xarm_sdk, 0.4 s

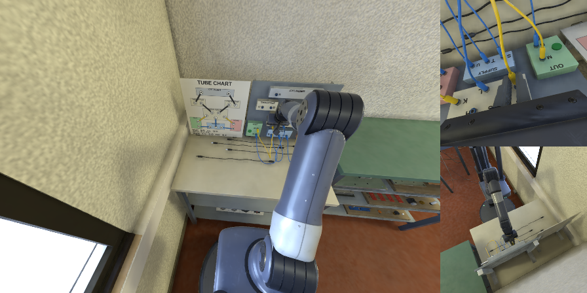R 696 -69 931, 51 1 -86, -2 100 0, 11. Camera 19 162 1486, 66 7 -75, 11 -99 0
arm.set_servo_cartesian([696.5, -69.4, 931.1, -180.0, 30.9, -179.0])
arm.set_gripper_position(85)

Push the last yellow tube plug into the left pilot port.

arm.set_servo_cartesian([714.5, -69.3, 931.4, -179.9, 31.0, -178.9])
arm.set_gripper_position(0)
